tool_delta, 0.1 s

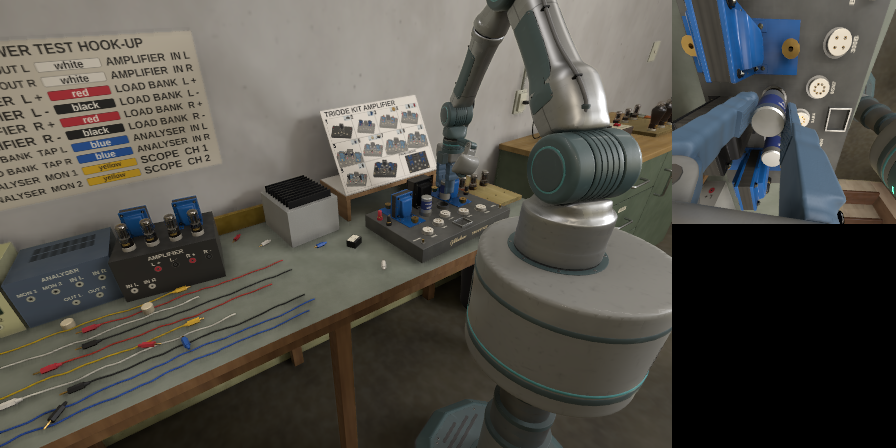R 350 476 1056, 0 100 0, 29 0 -96, 33. Base. Camera 589, -3 49 87, 100 7 0

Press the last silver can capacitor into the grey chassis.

R500500503500500500467 B500500500
